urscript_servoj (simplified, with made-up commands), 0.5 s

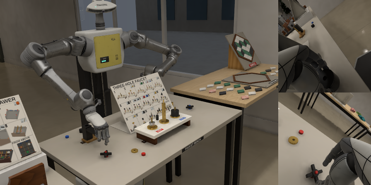R joints 67 80 -111 104 18 -25 96, 620 -438 83, 0 0 -100, 100 1 0, 23, tips 14 24 134, 16 78 136, 7 47 80, -11 44 72. L joints 26 67 -65 134 -121 43 163, 264 141 54, 0 0 -100, -10 100 0, 40, tips 14 -22 134, 26 -78 135, 6 -77 135, -11 -43 66. Torso joints 807. Base. Camera 1692 -1122 717, -72 63 -30, 67 74 -6
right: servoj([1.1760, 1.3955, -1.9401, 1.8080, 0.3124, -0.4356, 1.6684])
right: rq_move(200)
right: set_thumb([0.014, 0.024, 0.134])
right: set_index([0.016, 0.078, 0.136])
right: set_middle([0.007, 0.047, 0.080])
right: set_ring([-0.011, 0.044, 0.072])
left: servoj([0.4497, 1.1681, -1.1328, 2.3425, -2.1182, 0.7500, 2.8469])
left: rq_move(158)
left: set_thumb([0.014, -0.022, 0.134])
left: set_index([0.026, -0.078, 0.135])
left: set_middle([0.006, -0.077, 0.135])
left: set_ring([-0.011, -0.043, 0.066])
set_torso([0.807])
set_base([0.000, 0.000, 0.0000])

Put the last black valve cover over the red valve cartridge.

right: rq_move(199)
right: set_index([0.016, 0.077, 0.136])
left: servoj([0.4776, 1.4536, -0.9912, 2.4453, -1.6973, 0.7201, 2.5625])
left: rq_move(195)
left: set_thumb([0.015, -0.039, 0.130])
left: set_index([0.025, -0.068, 0.133])
left: set_middle([0.006, -0.067, 0.133])
left: set_ring([-0.011, -0.045, 0.061])
set_base([0.000, 0.000, 0.0003])
